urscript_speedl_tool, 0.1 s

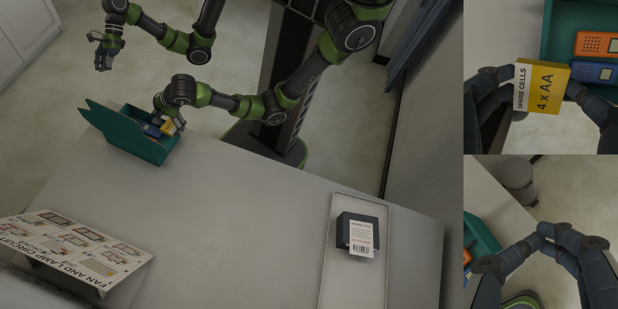R -447 923 875, -50 82 -27, -48 -1 88, 0, tips 0 -4 144, 12 4 146, -12 4 146. L -184 991 664, -2 100 -8, -90 1 43, 50, tips 0 33 145, 12 -33 146, -12 -34 146. Base. Camera 1904, 4 87 49, 100 -4 0

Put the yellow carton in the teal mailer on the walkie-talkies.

speedl(in_tool([0.000, 0.000, 0.000, 0.00, 0.00, 0.00]), a=5) # right
rq_move(255) # right
set_thumb([0.000, 0.000, 0.000]) # right
set_index([0.000, 0.000, 0.000]) # right
set_middle([0.000, 0.000, 0.000]) # right
speedl(in_tool([0.024, 0.194, 0.025, 0.00, 0.00, 0.00]), a=5) # left
rq_move(184) # left
set_thumb([0.000, 0.000, 0.000]) # left
set_index([0.000, 0.000, 0.000]) # left
set_middle([0.000, 0.000, 0.000]) # left
set_base([0.000, 0.000, 0.00])
